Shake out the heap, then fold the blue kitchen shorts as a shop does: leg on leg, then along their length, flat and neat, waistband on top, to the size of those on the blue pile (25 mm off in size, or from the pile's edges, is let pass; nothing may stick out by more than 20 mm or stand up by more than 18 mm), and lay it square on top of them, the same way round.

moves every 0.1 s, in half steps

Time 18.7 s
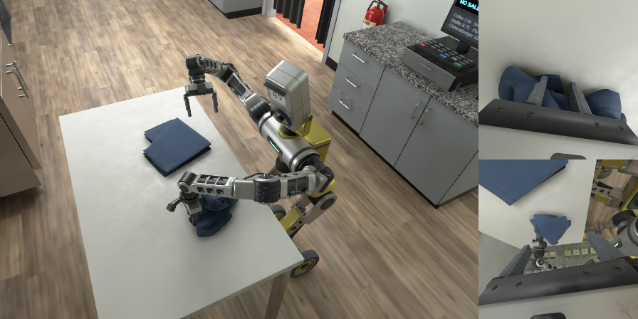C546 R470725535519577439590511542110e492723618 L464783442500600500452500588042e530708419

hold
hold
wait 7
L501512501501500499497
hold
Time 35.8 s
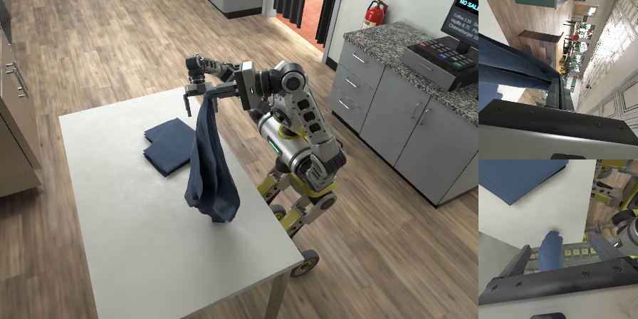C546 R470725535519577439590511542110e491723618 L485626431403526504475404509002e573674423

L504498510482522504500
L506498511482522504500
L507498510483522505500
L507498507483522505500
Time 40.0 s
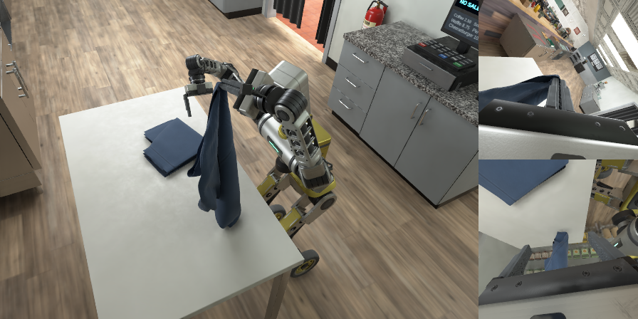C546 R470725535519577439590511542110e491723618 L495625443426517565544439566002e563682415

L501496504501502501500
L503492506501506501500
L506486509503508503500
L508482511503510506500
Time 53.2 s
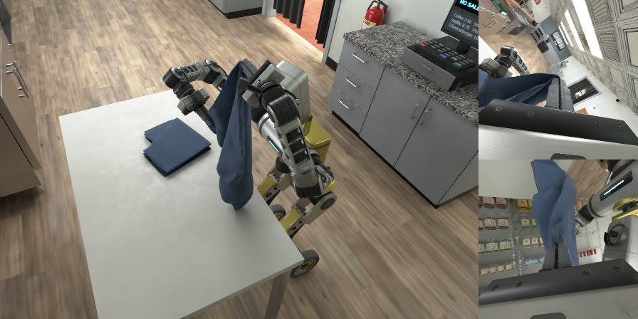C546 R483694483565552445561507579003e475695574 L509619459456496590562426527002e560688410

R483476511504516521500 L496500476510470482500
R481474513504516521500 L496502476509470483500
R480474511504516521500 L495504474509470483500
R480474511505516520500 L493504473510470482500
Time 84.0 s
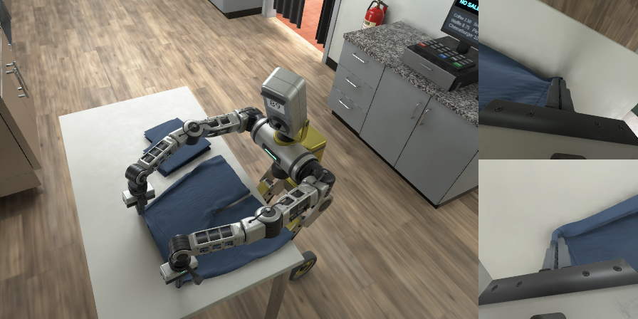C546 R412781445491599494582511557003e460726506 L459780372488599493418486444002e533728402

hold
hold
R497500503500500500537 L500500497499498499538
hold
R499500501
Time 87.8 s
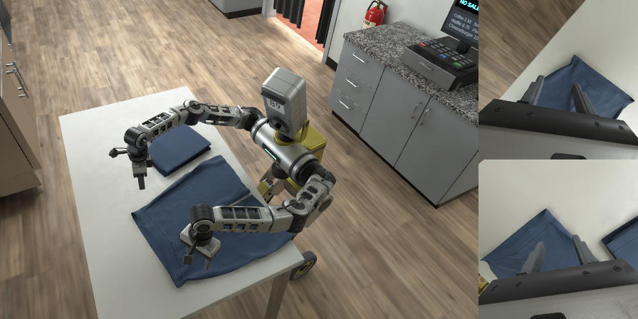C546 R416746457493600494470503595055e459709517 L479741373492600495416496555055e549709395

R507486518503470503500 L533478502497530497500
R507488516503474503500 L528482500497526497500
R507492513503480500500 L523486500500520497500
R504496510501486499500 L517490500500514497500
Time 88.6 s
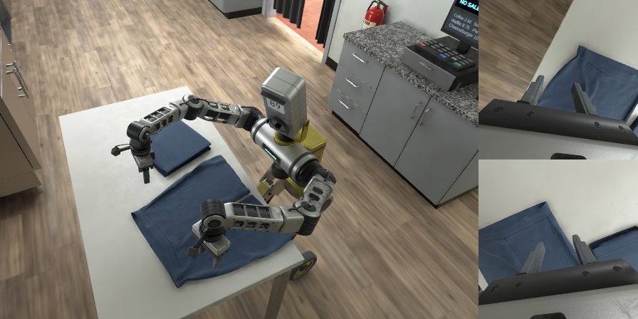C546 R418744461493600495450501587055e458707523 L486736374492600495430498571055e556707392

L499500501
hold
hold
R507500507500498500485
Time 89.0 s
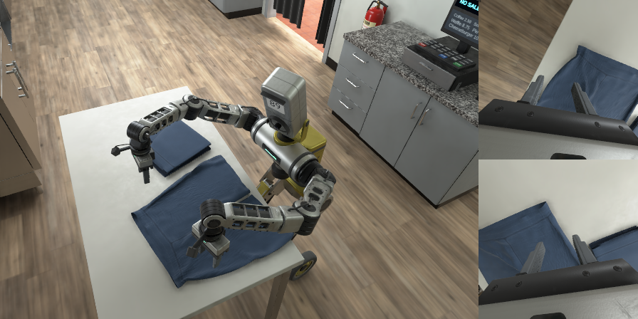C546 R418744461493600495450501587055e458707523 L486736374493600495430499571055e556707392

R515502516e497488528
R524504524501496499500
R532508533501492499500
R541512541503488497500
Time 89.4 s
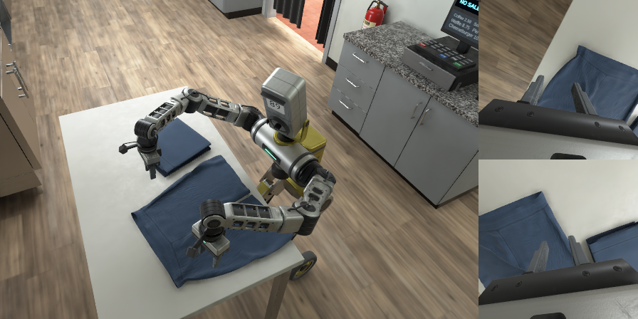C546 R424745467494600495446500584040e457705532 L486736374493600495430499571055e556707393

R545516549503488497500
R548522549503488497500
R546528547501486496500
R543532544503486494500
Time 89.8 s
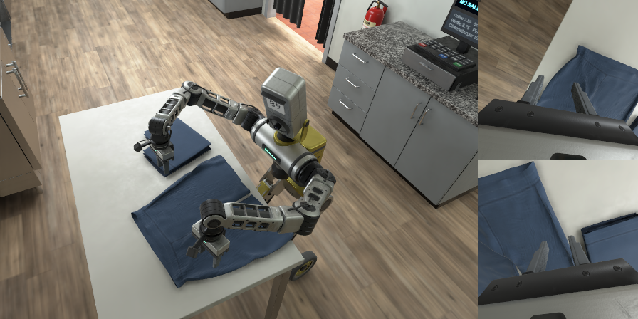C546 R435750477496600496438500578040e455706547 L486736374493600495430498571055e556707392

R542534543504486496500
R539538540503486497500
R536540537503486497500e500512540
R532540533504486496500e501510533
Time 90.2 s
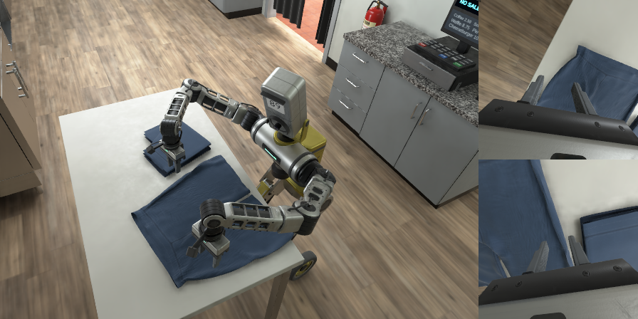C546 R442758485498600498430500572040e454710557 L486736374493600495430498571055e556707392

R529540530504488496500
R527546527503492497500
R521548524
R517544517
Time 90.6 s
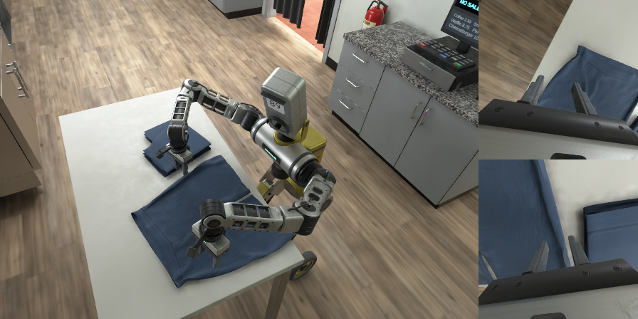C546 R448769492500600500426500567040e454714563 L486736374493600495430498571055e556707392

R513540513
R508530509
R504520504
R501510501
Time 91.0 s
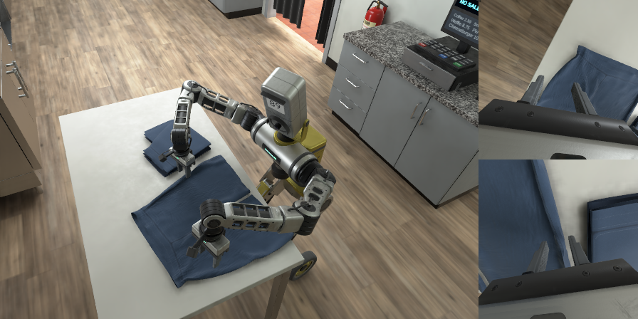C546 R450775493500600500426500567040e454717565 L486736374493600495430499571055e556707392

hold
R500500500
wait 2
R500506500
R500510500
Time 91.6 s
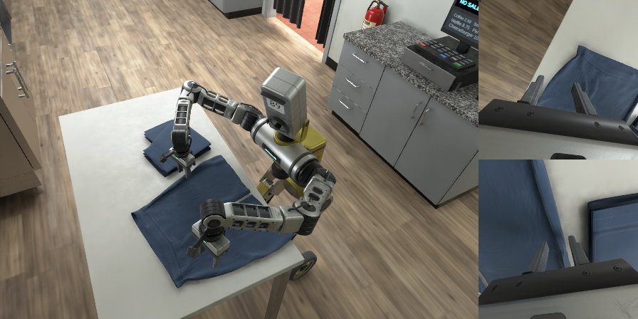C546 R450776493500600500426500567040e454717565 L486736374493600495430499571055e556707392

R501516499
R501518499
R503520500
R503518500
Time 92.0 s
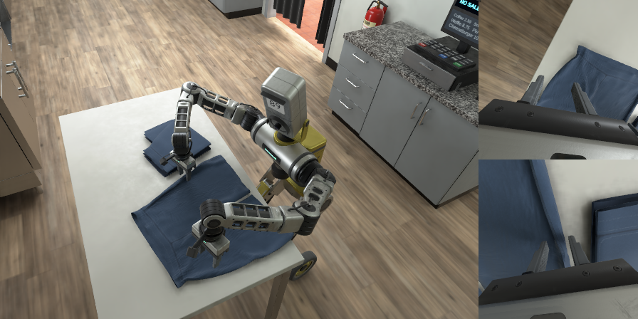C546 R450779493500600500426500567040e453719565 L486736374493600495430499571055e556707392

R500516500
R499512499
R500508500
hold
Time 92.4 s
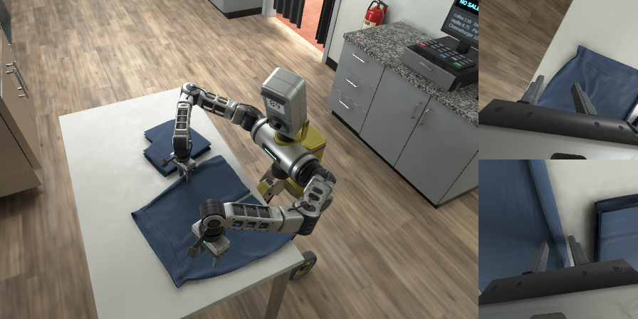C546 R451782493500600500426500567040e453720565 L486736374493600495430499571055e556707392

R500500500
Re501494501
hold
hold
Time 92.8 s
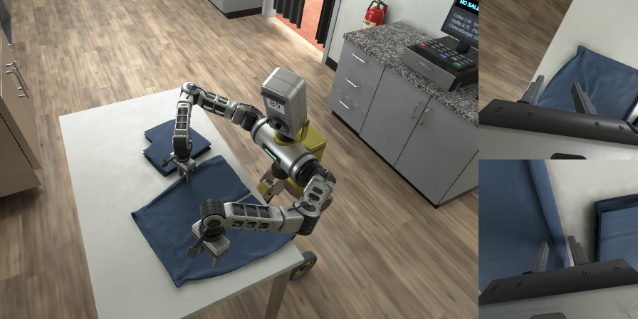C546 R450782493500600500426500567040e453719565 L486736374493600495430499571055e556707392

R500500500500498500460
hold
hold
hold
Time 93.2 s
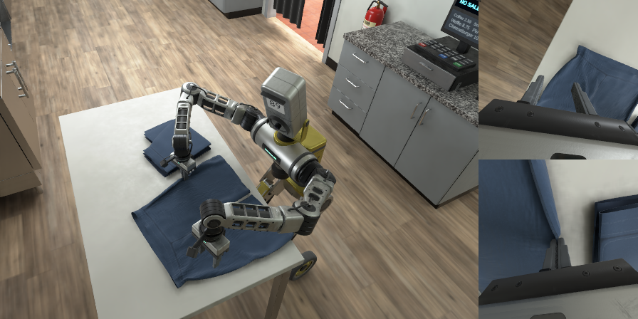C546 R450782493500600500426500567002e453719565 L486736374493600495430499571055e556707392

hold
hold
R499500501497502497500
R497500503494502494500
R494500506492500491500
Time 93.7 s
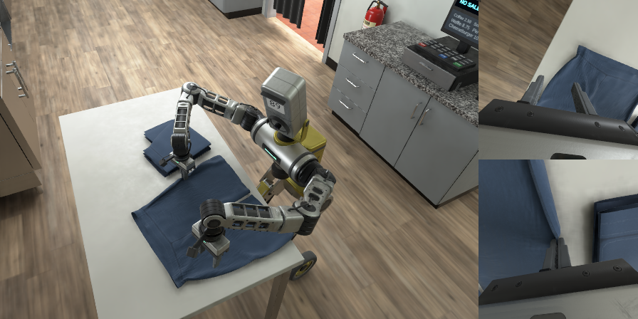C546 R450782493503600497426504567002e453720566 L486736374493600495430499571055e556707392

R491498508490500490500
R491498508487500487500
R489500508486500486500
R489500508486500483500
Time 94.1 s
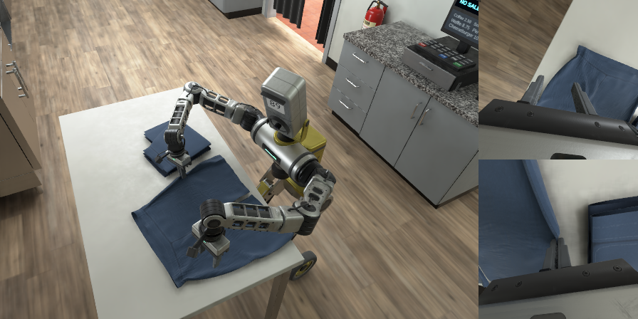C546 R448782495511599489427516566002e454723572 L486736374493600495430498571055e556707392

R490498510486500483500
R489498511485500484500
R489498511485500484500
R490498510486500486500
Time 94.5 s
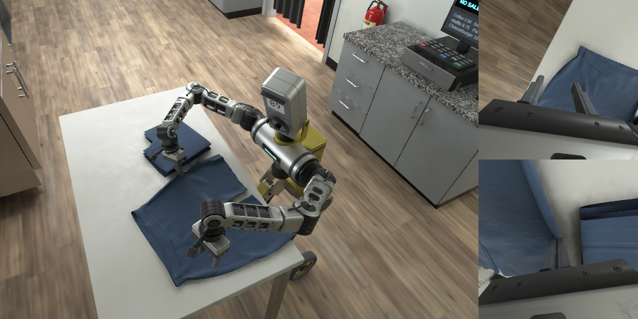C546 R445781498525594476430534563002e456727578 L486736374493600495430498571055e556707392

R491498508489500489500
R494498506493500490500
R496498504496500493500
R499500501497500497500
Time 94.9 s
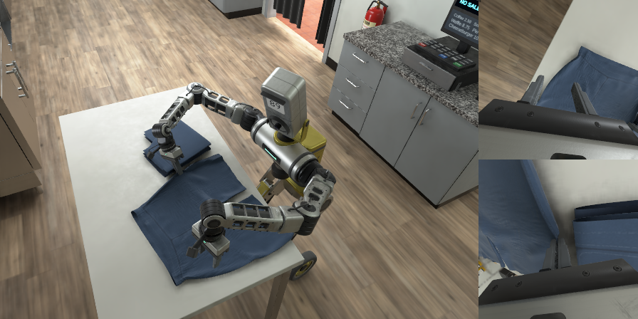C546 R444781499531591472433542561002e457729580 L486736374493600495430498571055e556707392

hold
R500500500
hold
R499500501500500500514
hold
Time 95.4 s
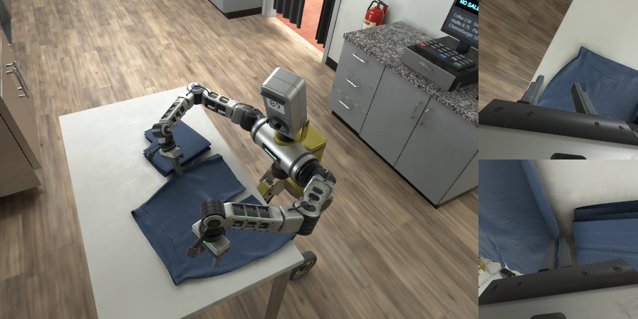C546 R444781499531591471433542561016e457729580 L486736374493600495430499571055e556707392

R500500500
hold
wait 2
R501494499503500503500
R501488499506500506500
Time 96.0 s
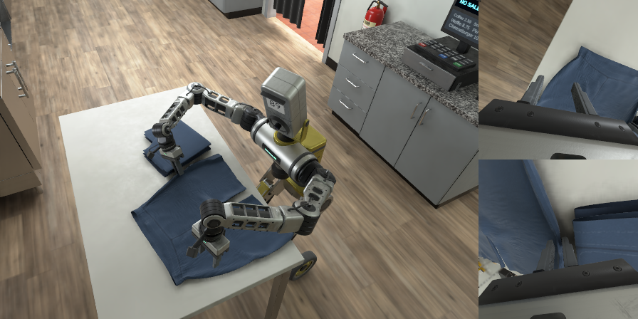C546 R444780499530591472433541561016e457729580 L486736374493600495430499571055e556707392

R501480499508500509500
R503474500510500510500e499476490
R503472500511500511500
R501472499513500513500
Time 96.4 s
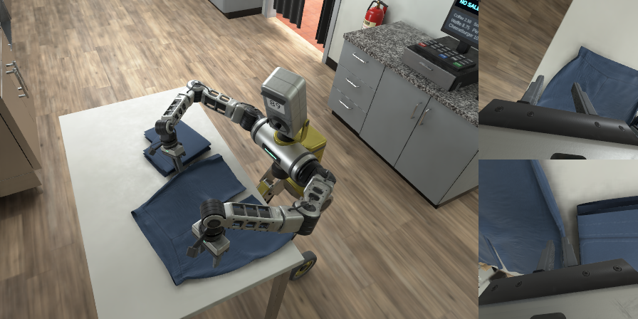C546 R445774499522595480430530564016e457725578 L486736374493600495430499571055e556707392

R501472499513500513500
R503472497510500513500
R503478500507500510500
R501486501507500507500
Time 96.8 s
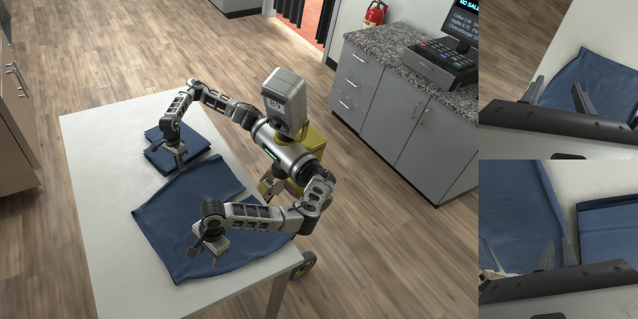C546 R445769498514598487427519566016e456721575 L486736374493600495430499571055e556707392

R501494499
R501498499
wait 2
R499500496501502499540
R497500489503508497540
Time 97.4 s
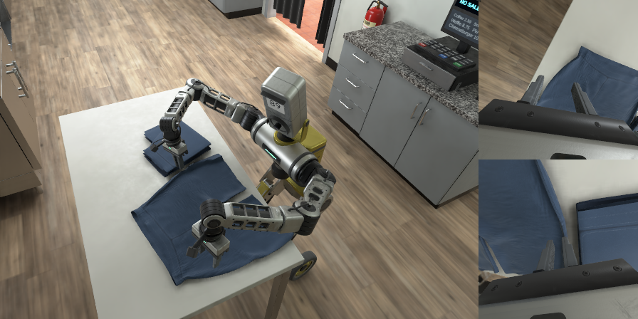C546 R445769498513598488428518567028e456720574 L486736374493600495430499571055e556707392

R497500480501514496540
R497500475503518494514
R495500469504522493500
R492502463504528490500
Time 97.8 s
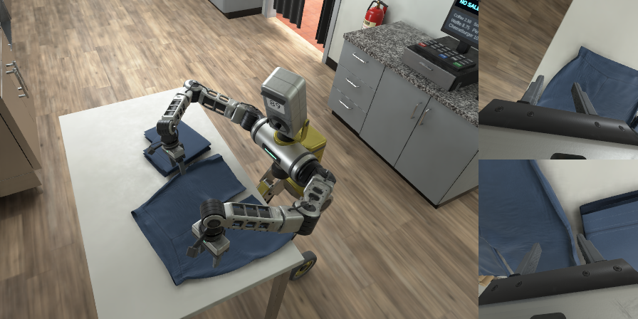C546 R444768492516598489438519576070e454718568 L486736374493600495430499571055e556707392

R492502463506530489500
R492502463507530490500
R493502465504532490500e495490463
R493502467504532490500
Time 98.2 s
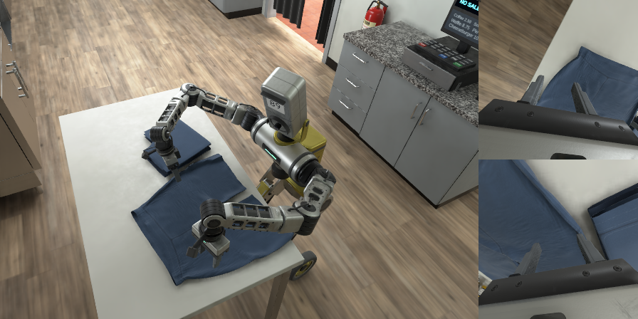C546 R443769484521597489460519590070e452717559 L486736374493600495430499571055e556707392

R493502470504532490500
R493504470506532489500
R492504474507532490500
R493504476506530492500
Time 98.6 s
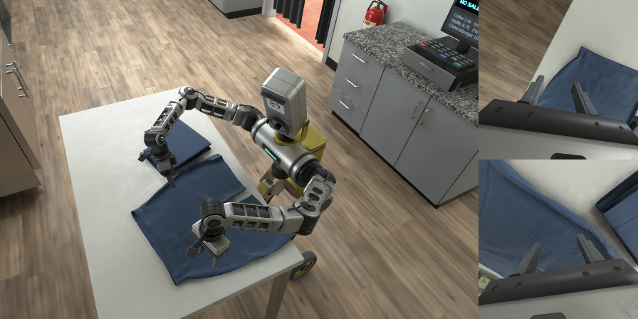C546 R441770478526596488484517597070e451717553 L486736374493600495430499571055e556707393

R492504477504530490500
R493504479506532489500
R493506482506532489500
R492506483504532490500
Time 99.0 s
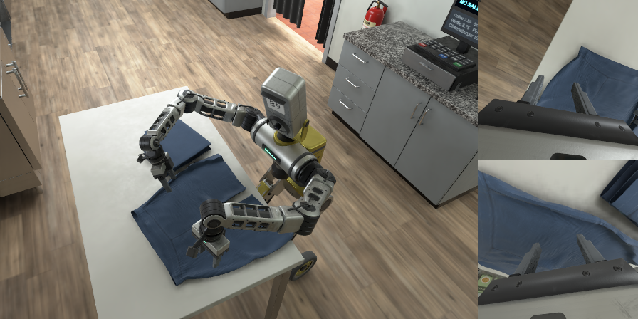C546 R440771473531594485509513599070e451718548 L486736374493600495430499571055e556707392

R492506483504532490500e499498484
R492506486507532490500
R493506490507530490500
R493508490504530490500
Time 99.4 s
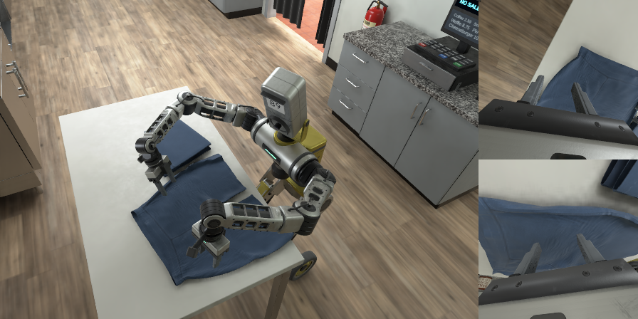C546 R438772470534592482534506594070e450718545 L486736374493600495430498571055e556707392

R493508493504532490500
R493508493504530490500
R493510496503520494500
R492516500
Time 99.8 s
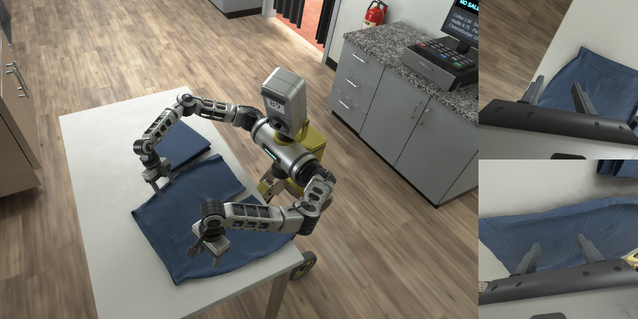C546 R436774469536591477553501585070e450719545 L486736374493600495430499571055e556707392

R491522503
R491524506500500500500
R493522507
R494518506
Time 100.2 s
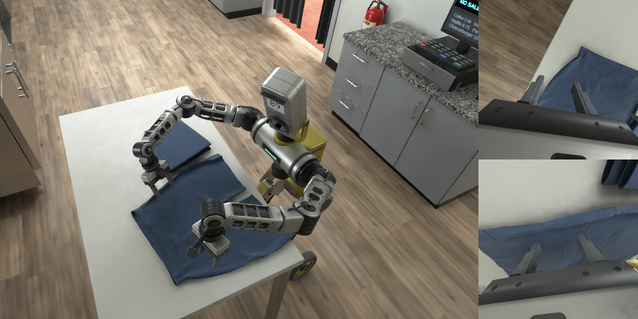C546 R435779470536591477553501585070e450722545 L486736374493600495430499571055e556707392

R497514503
R497510503
hold
hold
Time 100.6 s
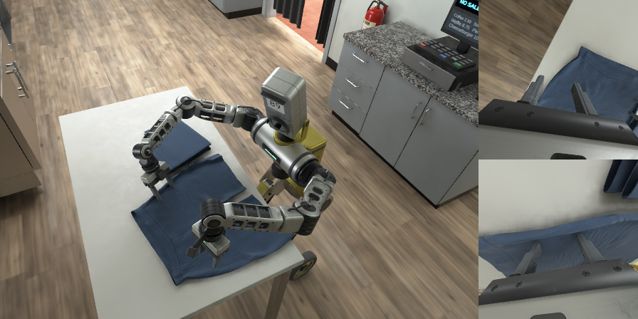C546 R434781470536591477553500585070e449723545 L486736374493600495430499571055e556707392

hold
R494500503
R490500507
R483500511
R477500514
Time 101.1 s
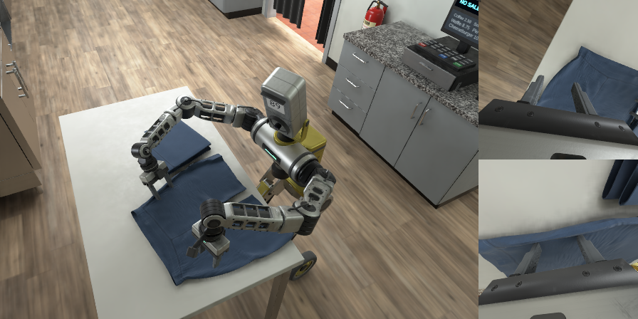C546 R432781472535591477553501585070e449723546 L486736374493600495430499571055e556707392

R470500518
R467500521
R470500521
R473500518e500496494
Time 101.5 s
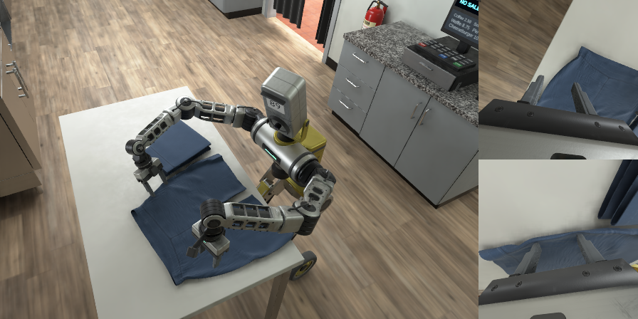C546 R425781476536591477553501585070e449725546 L486736374493600495430499571055e556707392

R476500515e500498494
R480498511e499504496
R486500508e499502496
R490496507
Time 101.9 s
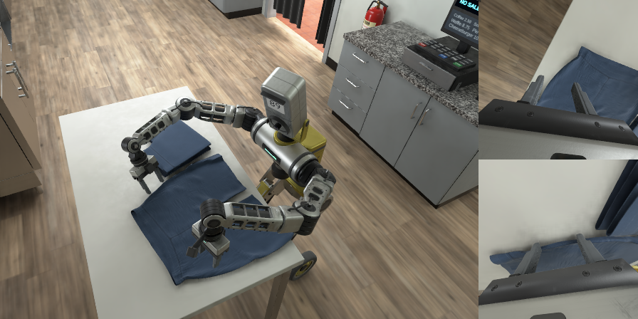C546 R421781479536591477553500585070e449725545 L486736374493600495430499571055e556707392

R493484504
R494472503
R497468500
R500470500
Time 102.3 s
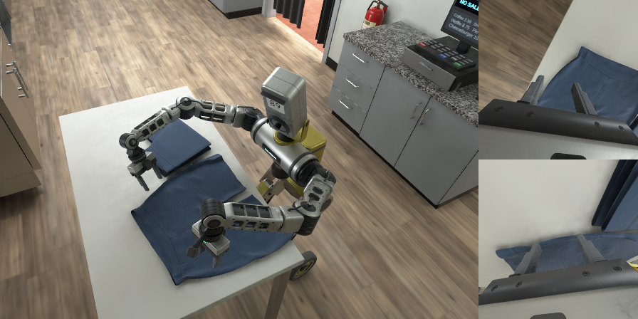C546 R419776479535591477553501585070e449723544 L486736374493600495430499571055e556707392

R500478500
R499484501
hold
R500498500
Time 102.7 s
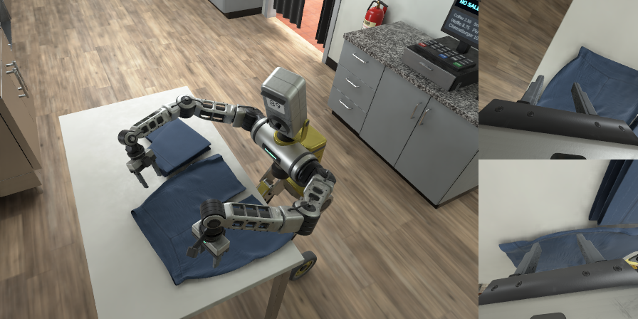C546 R419772479535591477553501585070e450721544 L486736374493600495430499571055e556707392

hold
hold
R506498503501502499515
R511496506
R518494510500502500500
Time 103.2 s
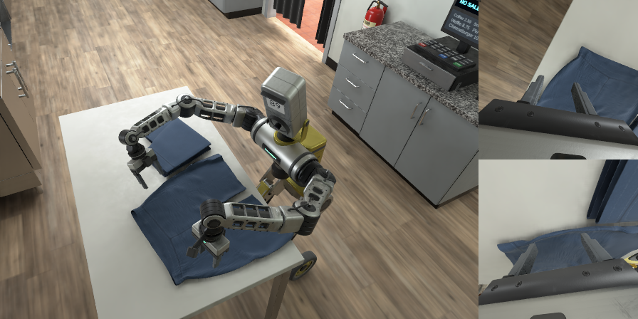C546 R421772480536591477554500584085e450721545 L486736374493600495430499571055e556707392

R524492513500504503500
R532490516501506501500
R539490520501506501500
R544490522501508501500
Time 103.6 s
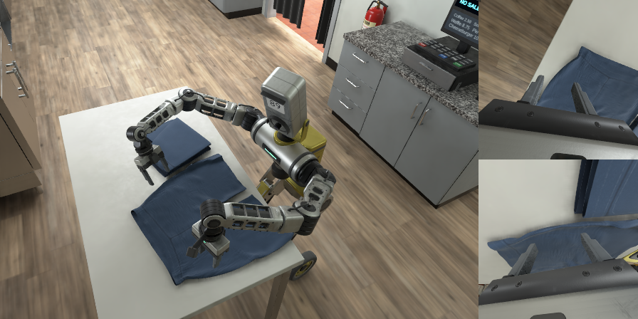C546 R427770483534591477557500582085e451719555 L486736374493600495430498571055e556707392

R545490523500508500500e514486551
R545490523500508500500
R545492523501508501500
R545494523501506501500
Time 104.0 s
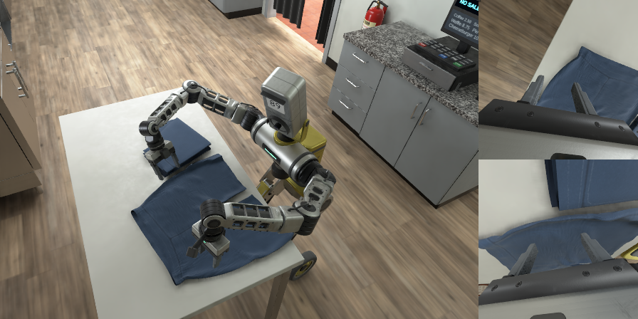C546 R437768489531592475562501578085e454717566 L486736374493600495430498571055e556707392

R546496525503506500500
R546498525503508500500
R548498523501508501500
R549500525501506501500
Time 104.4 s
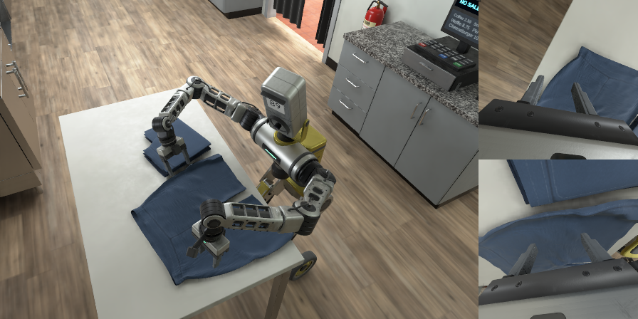C546 R448767494528592475567500575085e457717576 L486736374493600495430498571055e556707392

R553502526500506500500
R558504528500508500500e522508543
R562504529503508500500
R566506530503506500500
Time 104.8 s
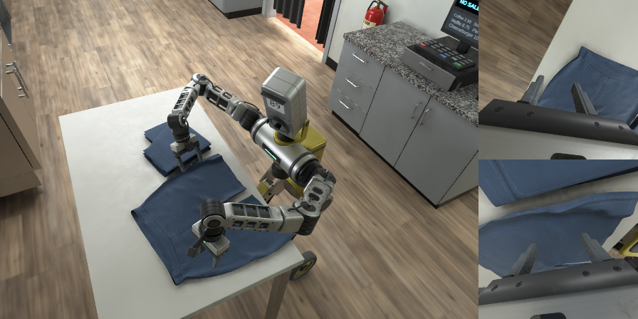C546 R461768500526593474571500571085e462720585 L486736374493600495430498571055e556707392

R566510530501506501500
R565512529501508501500
R561510528501508501500
R553512526501508499500
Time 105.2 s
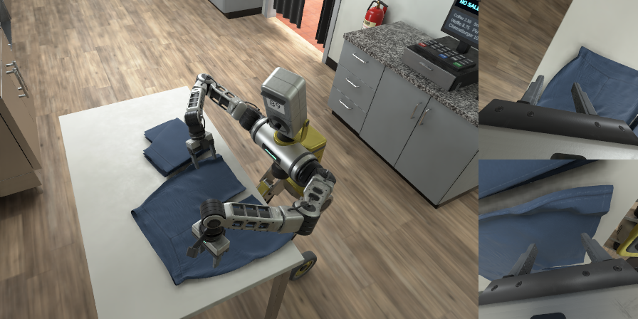C546 R473770506524593473574500567085e467725593 L486736374493600495430498571055e556707392

R545514523501506499500
R532514519501506501500
R520514514501508501500
R508516511
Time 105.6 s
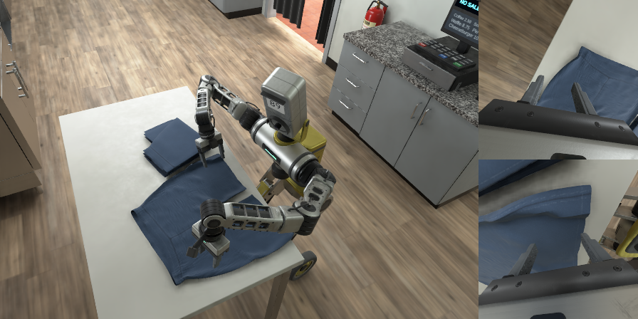C546 R483773511521594473578501562085e470729598 L486736374493600495430498571055e556707392

R500520508
R497522508
R494522508
R493520507
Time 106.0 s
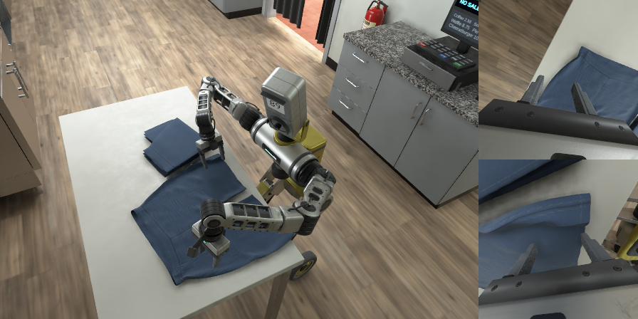C546 R482778513521594473579500562085e472732600 L486736374493600495430499571055e556707392

R494518506
R496514504
R496510501
hold
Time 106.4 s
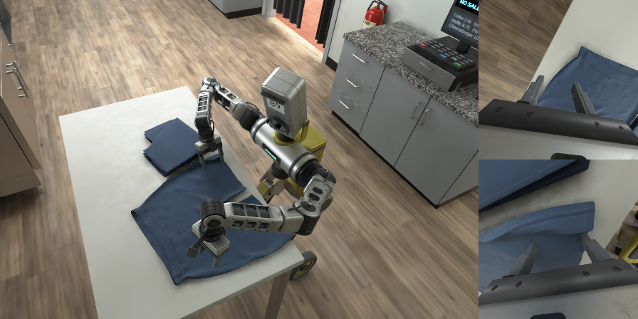C546 R481781514521594473579500562085e473734601 L486736374493600495430499571055e556707392

hold
hold
R497500506
R493500510
R487500515
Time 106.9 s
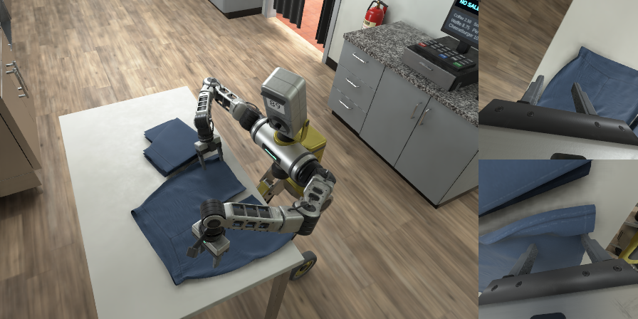C546 R480781515521594473579500562085e474735601 L486736374493600495430499571055e556707392

R483500522
R478500529
R476500532
R476500529
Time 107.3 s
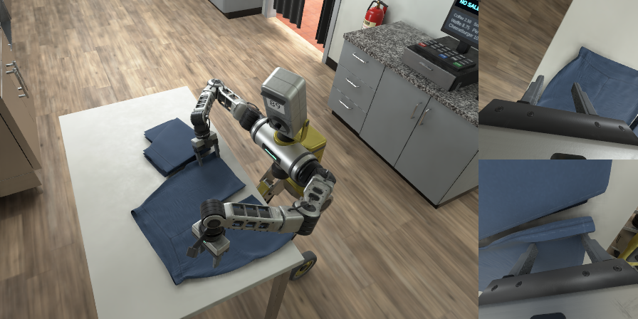C546 R476781521521594472579500562085e479739606 L486736374493600495430498571055e556707392

R477500528
R481500524e517522509
R486500520
R489500514
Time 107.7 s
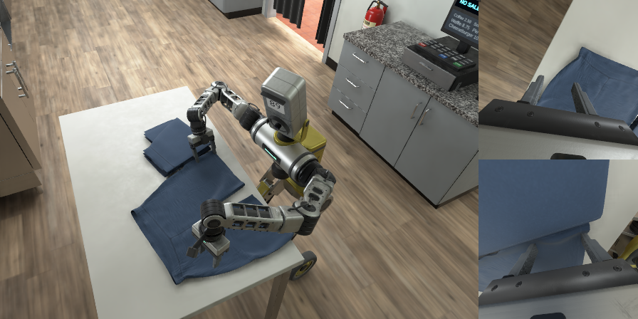C546 R471781526521594472579500562085e483744608 L486736374493600495430498571055e556707392

R491500511
R494496506
R499490501
R500478500
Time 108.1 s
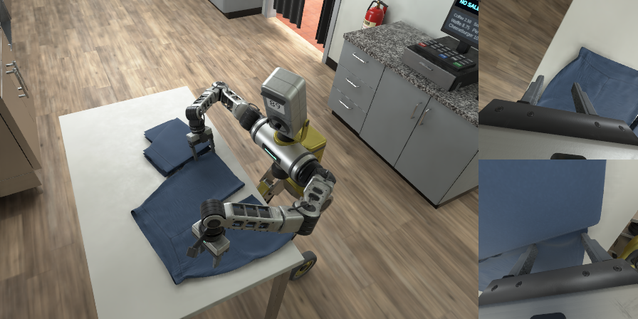C546 R470780527521594473579500562085e484744608 L486736374493600495430499571055e556707392

R500466500
R501464499
R501470499
R500478497
